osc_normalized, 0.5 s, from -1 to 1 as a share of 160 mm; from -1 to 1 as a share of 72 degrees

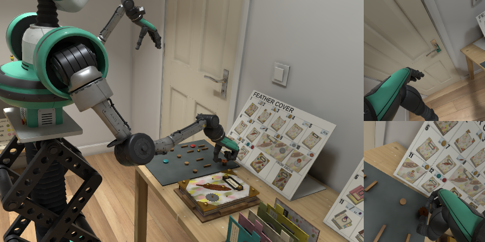R 580 -288 15, -1 1 -100, 98 -22 -1, 12, tips 18 27 107, 17 65 108, 6 43 68, -9 40 61, -21 40 55. L 537 259 382, 0 0 -100, -100 0 0, 96, tips 15 12 123, 21 -106 124, 4 -106 125, -13 -107 122, -28 -104 102. Base. Camera -260 -1100 651, 56 74 -38, 81 -58 7

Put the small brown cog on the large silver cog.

[-0.393, -0.323, 0.229, 0.000, 0.000, 0.000, 1.00, 0.000, 0.000, 0.000, 0.000, 0.000, 0.000, 0.000, 0.000, -0.020, -0.006, 0.006, -0.014, -0.002, 0.008, -0.014, 0.000, 0.000, 0.000, 0.000, 0.000, 0.000, -1.00, 0.000, 0.000, 0.000, 0.000, 0.000, 0.000, 0.000, 0.000, 0.000, 0.000, 0.000, 0.000, 0.000, 0.000, 0.000, 0.000, 0.000, 0.000]
